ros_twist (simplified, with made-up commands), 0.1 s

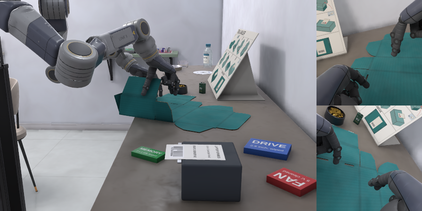R 497 40 77, -7 -2 -100, 79 61 -7, 96, tips 10 -22 119, 24 104 125, 6 106 126, -10 41 65, -21 39 60. L 446 161 39, 16 -44 -88, -98 -13 -12, 53, tips 13 1 124, 15 -90 126, 6 -43 74, -10 -40 66, -20 -39 60. Base. Camera 590 -1119 342, -8 96 -26, 100 8 -1

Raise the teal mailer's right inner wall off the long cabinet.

right_twist: {linear: {x: -0.006, y: -0.009, z: 0.016}, angular: {x: 0.00, y: 0.00, z: 0.00}}
right_gripper: {position: 0.095}
right_thumb: {thumb_x: -0.060, thumb_y: -0.128, thumb_z: -0.019}
right_index: {index_x: -0.002, index_y: -0.068, index_z: 0.012}
right_middle: {middle_x: 0.000, middle_y: -0.051, middle_z: 0.000}
right_ring: {ring_x: 0.000, ring_y: 0.022, ring_z: -0.068}
right_little: {little_x: 0.000, little_y: 0.000, little_z: 0.000}
left_twist: {linear: {x: 0.000, y: 0.000, z: 0.000}, angular: {x: 0.00, y: 0.00, z: 0.00}}
left_gripper: {position: 0.038}
left_thumb: {thumb_x: 0.000, thumb_y: 0.000, thumb_z: 0.000}
left_index: {index_x: 0.000, index_y: 0.000, index_z: 0.000}
left_middle: {middle_x: 0.000, middle_y: 0.000, middle_z: 0.000}
left_ring: {ring_x: 0.000, ring_y: 0.000, ring_z: 0.000}
left_little: {little_x: 0.000, little_y: 0.000, little_z: 0.000}
cmd_vel: {linear: {x: 0.000, y: 0.000}, angular: {z: 0.00}}
